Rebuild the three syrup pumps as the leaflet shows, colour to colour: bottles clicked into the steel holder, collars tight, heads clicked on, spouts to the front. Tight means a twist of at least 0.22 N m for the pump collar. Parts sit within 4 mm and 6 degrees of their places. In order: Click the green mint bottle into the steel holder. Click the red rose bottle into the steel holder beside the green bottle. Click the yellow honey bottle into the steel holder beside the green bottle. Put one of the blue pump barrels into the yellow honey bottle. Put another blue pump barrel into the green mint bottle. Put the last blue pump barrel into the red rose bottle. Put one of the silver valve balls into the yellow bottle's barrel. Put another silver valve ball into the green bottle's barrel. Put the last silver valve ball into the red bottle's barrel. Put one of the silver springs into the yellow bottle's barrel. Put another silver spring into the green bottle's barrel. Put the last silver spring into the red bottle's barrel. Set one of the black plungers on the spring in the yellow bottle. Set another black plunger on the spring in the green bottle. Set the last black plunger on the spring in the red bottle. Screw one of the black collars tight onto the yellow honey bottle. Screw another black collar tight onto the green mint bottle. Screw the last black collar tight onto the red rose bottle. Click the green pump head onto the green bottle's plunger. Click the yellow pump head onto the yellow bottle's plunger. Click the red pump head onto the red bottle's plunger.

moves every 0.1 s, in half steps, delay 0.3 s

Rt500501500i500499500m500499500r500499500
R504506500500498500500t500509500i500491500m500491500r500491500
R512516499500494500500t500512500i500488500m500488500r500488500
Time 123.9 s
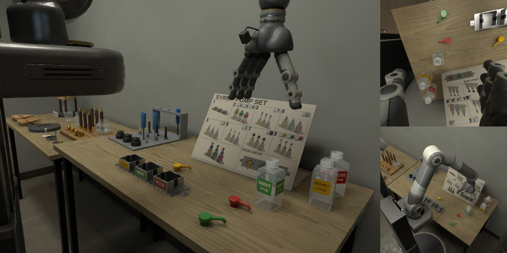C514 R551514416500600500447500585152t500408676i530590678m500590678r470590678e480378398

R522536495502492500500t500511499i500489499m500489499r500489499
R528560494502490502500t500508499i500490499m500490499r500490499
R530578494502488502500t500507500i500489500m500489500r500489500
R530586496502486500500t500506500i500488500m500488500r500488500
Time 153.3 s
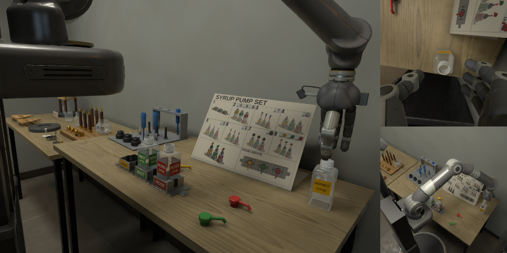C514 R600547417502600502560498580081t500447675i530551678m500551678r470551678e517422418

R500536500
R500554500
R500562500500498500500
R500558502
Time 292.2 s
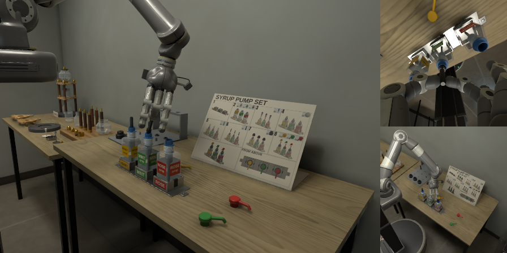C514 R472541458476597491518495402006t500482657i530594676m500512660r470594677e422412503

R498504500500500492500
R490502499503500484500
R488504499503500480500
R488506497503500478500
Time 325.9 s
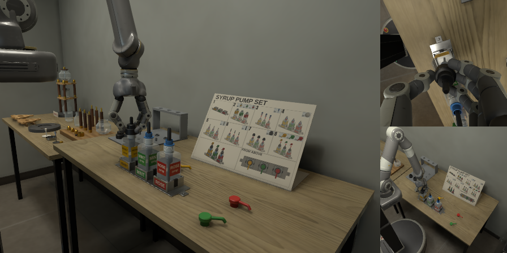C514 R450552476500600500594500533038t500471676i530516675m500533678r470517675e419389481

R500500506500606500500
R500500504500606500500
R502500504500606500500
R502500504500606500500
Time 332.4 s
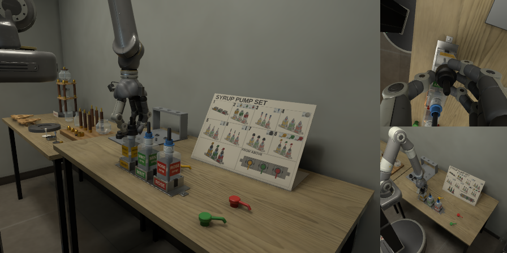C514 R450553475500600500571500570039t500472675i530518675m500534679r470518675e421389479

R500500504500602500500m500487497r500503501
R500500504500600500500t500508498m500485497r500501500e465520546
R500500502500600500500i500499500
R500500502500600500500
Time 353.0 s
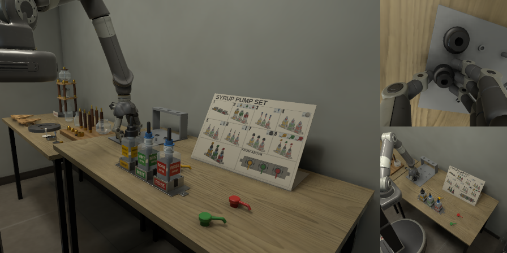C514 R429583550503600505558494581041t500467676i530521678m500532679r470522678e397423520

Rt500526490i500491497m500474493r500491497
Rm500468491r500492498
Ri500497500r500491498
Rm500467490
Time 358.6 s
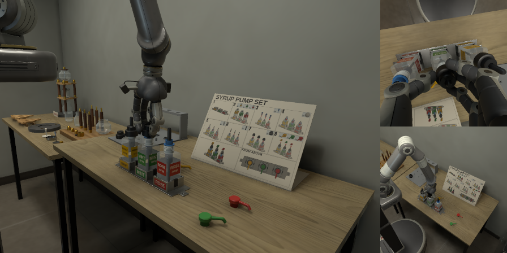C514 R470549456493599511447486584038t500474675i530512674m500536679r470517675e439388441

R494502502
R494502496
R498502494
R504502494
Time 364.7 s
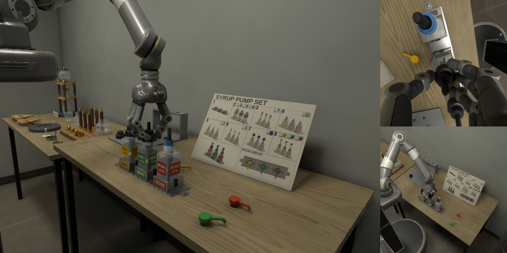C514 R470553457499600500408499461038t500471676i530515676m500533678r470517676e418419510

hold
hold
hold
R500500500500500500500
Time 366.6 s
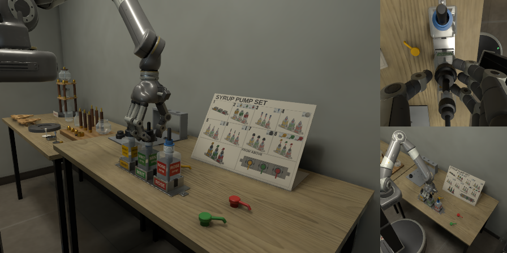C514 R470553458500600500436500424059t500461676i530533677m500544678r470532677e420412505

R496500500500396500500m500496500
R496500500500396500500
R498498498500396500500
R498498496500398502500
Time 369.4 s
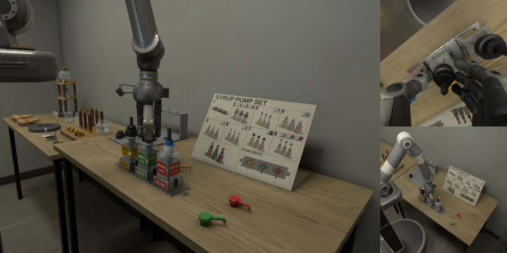C514 R470553457500600500488500599043t500467676i530531678m500533678r470530678e437390458

R498498504500574500500t500526490i500492498m500478494r500492498
R498498506500594500500t500523492m500477495r500496500e488504541
R498498508500604500500t500520493i500498500m500478495r500498500
R498498508500606500500t500517494i500501501m500482496r500501501
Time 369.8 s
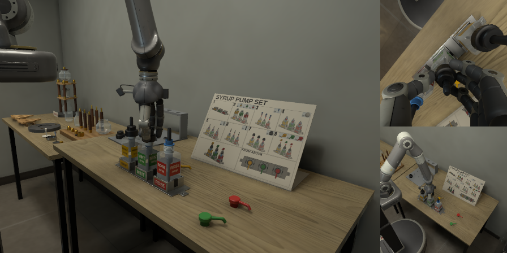C514 R469553456500600500522500597039t500472674i530518674m500535678r470518674e437391461

R500498508498606500500t500515496i500503502m500484497r500503502
R500500508498606500500t500512496i500504501m500485497r500504501e479516561
R500500508500604500500t500510497i500504501m500486497r500504501e479518559
R502500506500604500500t500508498i500504501m500487498r500504501
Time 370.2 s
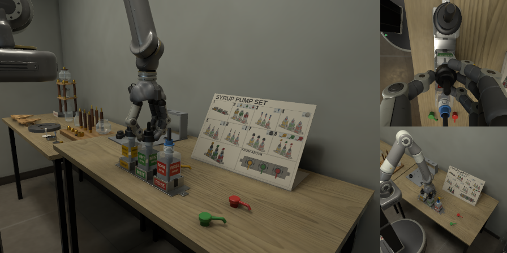C514 R469553457500600500586500552039t500472675i530517675m500535678r470517675e434392470

R502500506500606500500t500507498i500503501m500486497r500504501
R502500506500606500500m500485497
R502500506500606500500t500509498m500484497r500500501
R502500504500606500500r500499500
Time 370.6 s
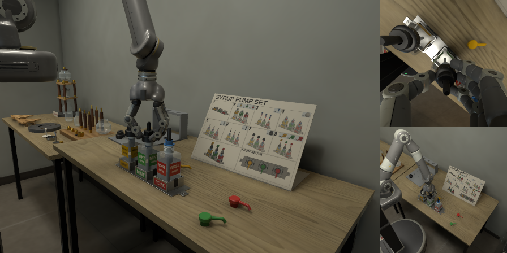C514 R469553458500600500597500475040t500471675i530522676m500535679r470521676e429396482

R502500504500604500500i500499500e481534555
R502502502500604500500m500487497
R502502502500604500500t500507498i500501500r500501500
R502502500500604500500t500505499i500502501m500488498
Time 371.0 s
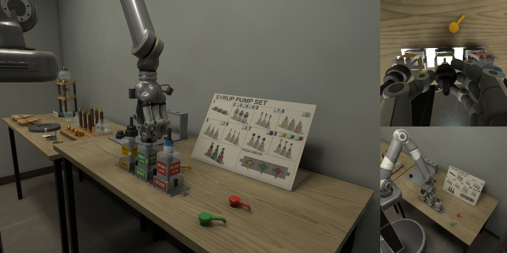C514 R469553458500600500548500412040t500472676i530522676m500535679r470522677e425403493

R502502500500604500500t500504499r500502501
R502502500500604500500e484538539
R500502500500604500500
R500502500500600500500t500504499i500501500m500489498r500501500
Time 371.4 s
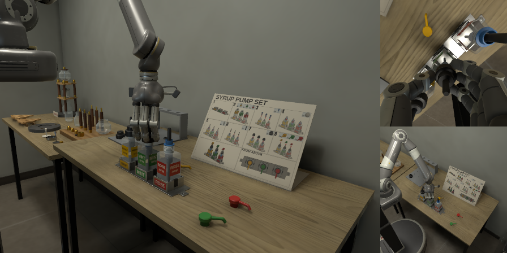C514 R470553458500600500470500405040t500471676i530524677m500535679r470523677e421410503

R500502500500582500500t500504499
R500502500502558500500r500501500
R500500500502530500500m500488497
R500500500500510500500t500505499
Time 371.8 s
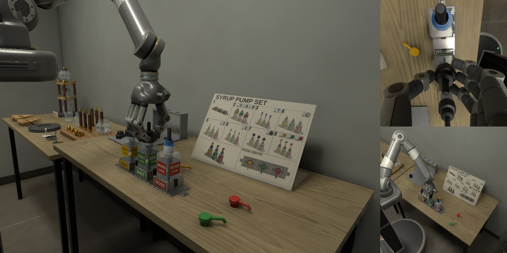C514 R470553458500600500414500449040t500470676i530524677m500534679r470524677e418417510

Rt500506499m500487497
Rt500506498i500499500r500499500
Rt500505499m500491498
R500502502500498500500t500502500i500499500m500497500r500499500
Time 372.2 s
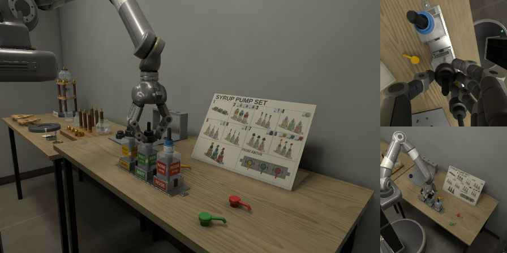C514 R470553458500600500408500462040t500470676i530525677m500534679r470524677e418419510

Rt500499500i500501500m500501500r500501500
R500500500500496500500t500498500i500503500m500502500r500503500
R500500500500490500500t500496500i500505500m500503500r500505500
R500500500500474500500t500495500i500506500m500504500r500506500
R500500500500454500500t500490499i500512500m500509499r500513500
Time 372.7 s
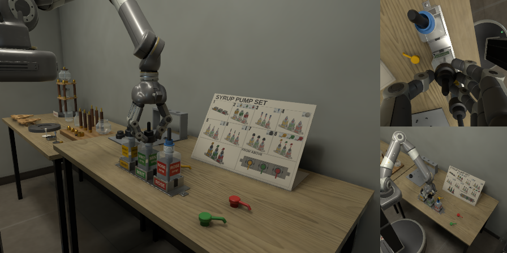C514 R470553458500600500408500461042t500469676i530524677m500535679r470524677e418418510

R500500502500428500500t500491500i500511501m500505499r500511501e507480482
R498500504500406500500t500494500m500501499
R496500502500398500500m500497500
R498498500500396500500r500502500
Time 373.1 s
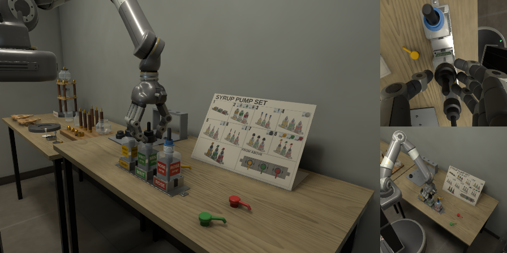C514 R470553458500600500422500437055t500463676i530534677m500541679r470534677e419415507

R498498500500396500500m500498500
R496500502500396500500
R496500500500396500500
R496500498500398500500e516472461
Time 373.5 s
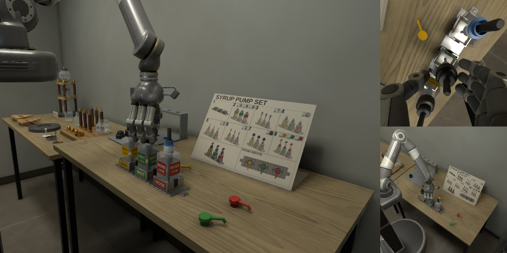C514 R470553459500600500490500401058t500459676i530539678m500540678r470539678e423407499

R496500498500398500500
R496500498500396500500
R496498496500398500500
R498498494500398500500
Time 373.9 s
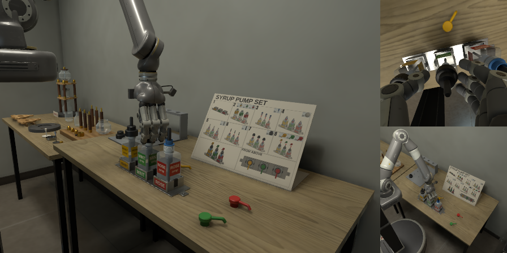C514 R469554459500600500564500423057t500459676i530539678m500540678r470540678e426401490

R500500494500396502500
R500500496500396502500e517486455
R500500496500398500500
R500500496500398500500
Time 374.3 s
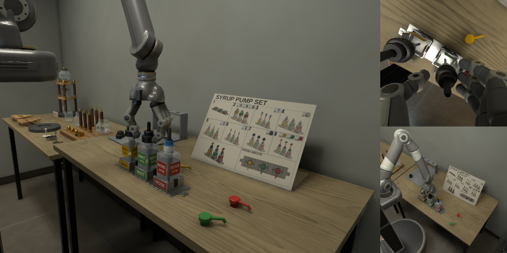C514 R468553458500600500600500493057t500459676i530539678m500540678r470540678e431395478

R502500496500396500500
R504500496500396500500e516492459
R504500498500398500500
R504498500500402500500
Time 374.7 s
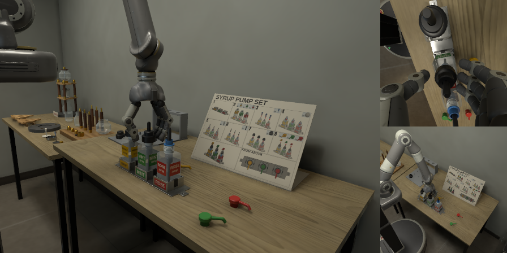C514 R468553457500600500574500567057t500459676i530539678m500540678r470540678e435392468

R504498498500420500500
R502500498500444500500
R500502500500470502500
hold
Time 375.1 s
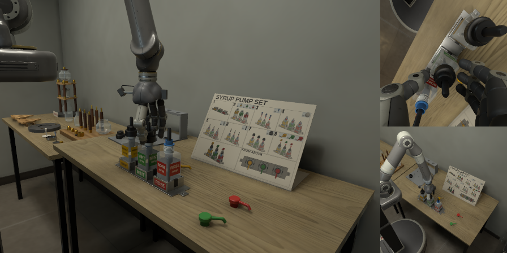C514 R469553457500600500515500599057t500459676i530539678m500540678r470540678e437391461

R500500500
hold
Rt500505500i500496500m500495500r500496500
Rt500512500i500488500m500488500r500488500
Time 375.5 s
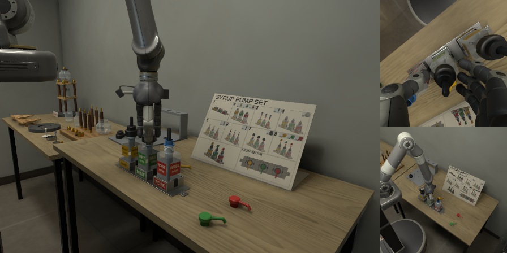C514 R470554457500600500487500599057t500459676i530539678m500540678r470540678e438391459

Rt500513500i500488500m500487500r500488500
R500500500500502500500t500512500i500488500m500492500r500488500
Rt500502499i500501500m500498499r500501500
R500500498500502500500t500511495i500498498m500492497r500498498
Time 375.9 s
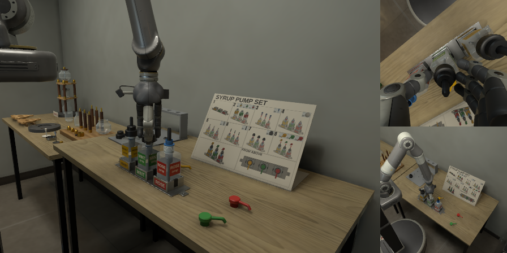C514 R470553457500600500487500599043t500467676i530530678m500533679r470531678e438391459

R500500500500506500500t500522491i500493497m500485495r500493497
R498500500500524500500t500527489i500489496m500481495r500489496
R498498502500546500500t500525490m500481495e493500520
R496498504500572500500t500527490i500492498m500475494r500492498
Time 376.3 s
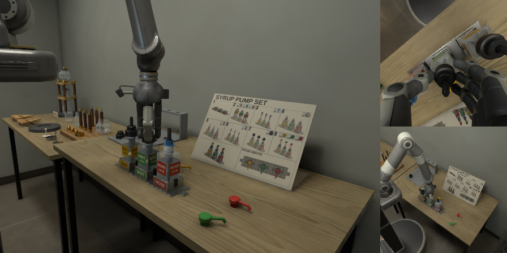C514 R470554456499600500490500600040t500471675i530525677m500534678r470526677e438391459

R496498506500592500500i500494499m500474493r500494499
R496498506498600500500t500527489i500494499m500472493e481506549
R498498508498602500500t500526489i500496499
R498498508500602500500t500525490i500498500r500499500e481512557
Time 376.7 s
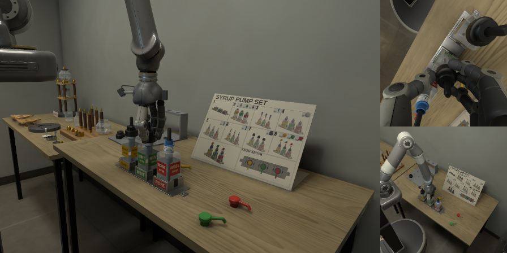C514 R469554456500600501540500591039t500473675i530516674m500536679r470516674e437391463

R500498508500602500500t500524490i500501500e481514559
R500498508498602500500t500522491m500473492r500501500e479516557
R502498508500602502500t500521492i500501500m500473493e477520557
R502498508500602502500t500520492m500474493e477524557
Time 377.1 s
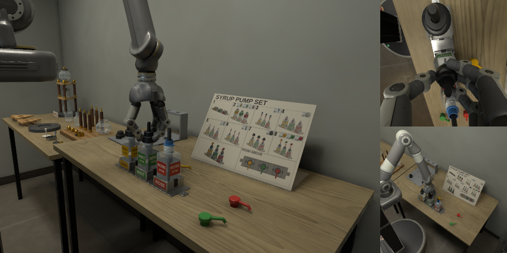C514 R468554457500600501593500537039t500474675i530514674m500536679r470515674e433394474

R504498508500602500500e479524557
R504500506500602500500e481526555
R504498506500602500500
R504498504500602502500
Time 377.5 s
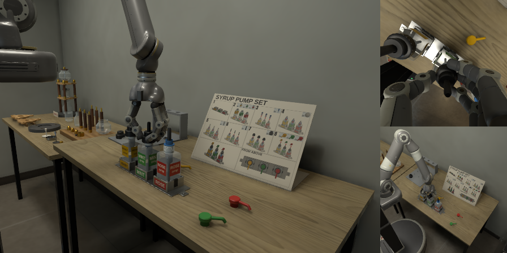C514 R468554458500600500592500460039t500474675i530515674m500536679r470516674e429398486

R504500504502598502500t500521492i500499500m500472493r500499500
R504498502502574500500
R502498502500548500500
R502498502500538500500
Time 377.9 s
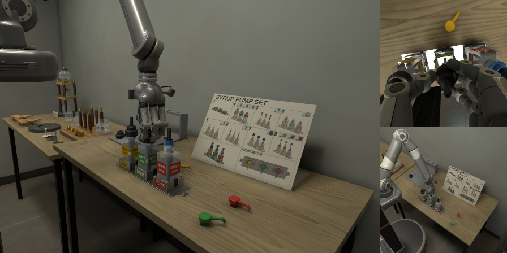C514 R469554459500600500538500407039t500474675i530515674m500536679r470516674e425405496

R502498500502536500500t500519493m500472493
R502498500502534500500
R502498500502534500500t500518494i500500501m500473493
R502498500502536500500r500500501
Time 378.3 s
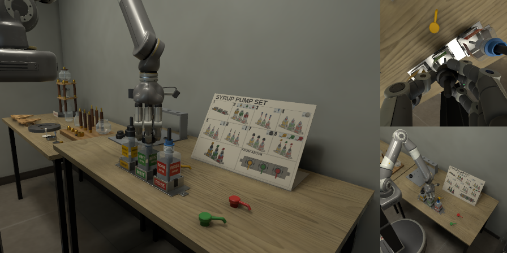C514 R469554459500600499505499400039t500474675i530515674m500537679r470516674e423408500

R500498500502536500500t500517494i500501500e493514516
R500500500502536500500t500516494m500478495r500501500
R500500500500536500500t500515495i500502500m500479495r500501500
R500500500500536500500t500513495m500480496
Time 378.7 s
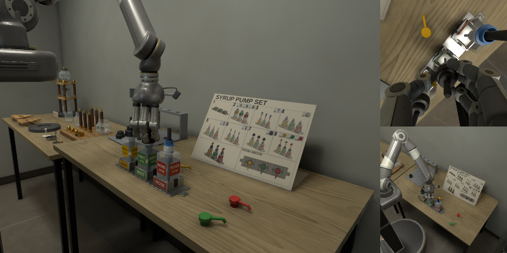C514 R470554459500600500478500403039t500474675i530515675m500537679r470516675e422411503

R500500500502536500500i500502501m500477495
R500500500502536498500m500475494
R498500500500496500500m500474494
R498500502m500475494
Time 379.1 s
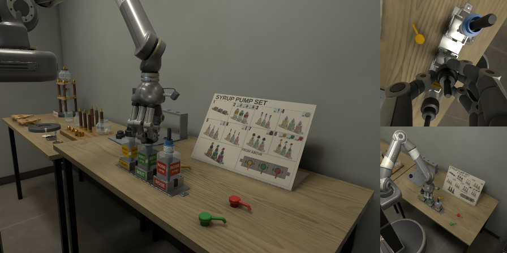C514 R470554459500600500453499412040t500474675i530515675m500537680r470517675e421414506

hold
hold
hold
R498500500500508500500
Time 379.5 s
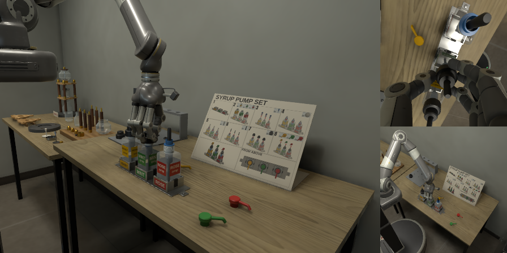C514 R471554459499600499454499411040t500474675i530517675m500537680r470518675e421414506

R498500500500520500500t500515495m500474493r500499499
R500500500500524500500i500499500r500498499
R500500500500520500500t500516495m500474493r500497499
R500500500500512500500i500498500m500473493
hold
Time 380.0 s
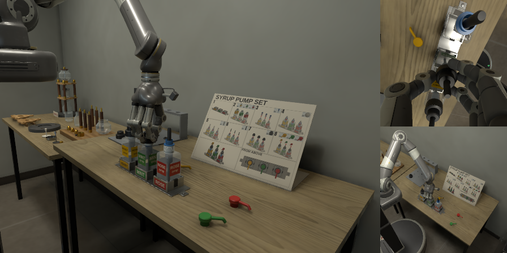C514 R470554459499600499445499416039t500474675i530517675m500537680r470518675e420415507

Rt500515495m500474493r500499500
Rt500514496i500501500m500479495
Rt500510497m500484497r500501500
Rt500503499i500501500m500494499r500500499
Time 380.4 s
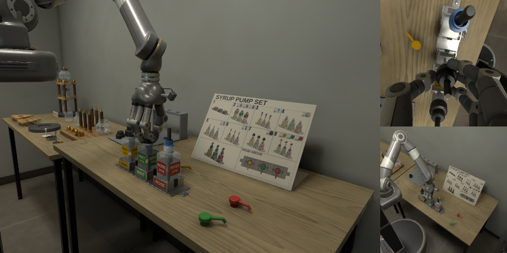C514 R470554459499600499440499420040t500474676i530516676m500537680r470517674e420415507

Rt500499500m500501500r500501500
Rt500498500i500502500m500502500r500502500
Rt500497500i500504501m500503500r500503501
Rt500496500i500505501m500503500r500505501
Rt500487500i500519502m500509499r500519502
Rt500485500i500523501r500521502
Rt500488500i500521501m500504498r500517502
Ri500510501m500498499
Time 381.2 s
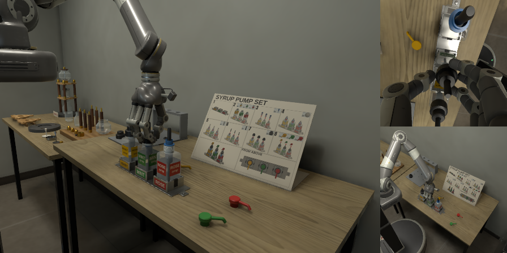C514 R470554459499600499439499421051t500468676i530523677m500542680r470523676e420415507

R500496500m500495499r500504501
R500480500
R500458500500498500500m500497500
R498432504502484500500
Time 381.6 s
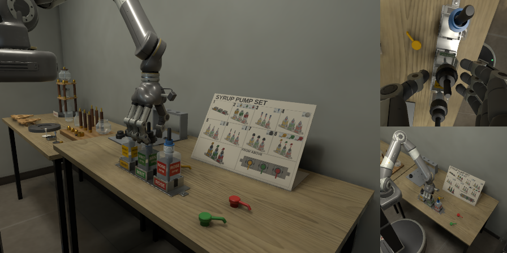C514 R470554459499600499439499421064t500457676i530542678m500545678r470540678e420415507

R497416512502470500500
R493426524500454500500
R488448535500442502500
R487474547500438502500
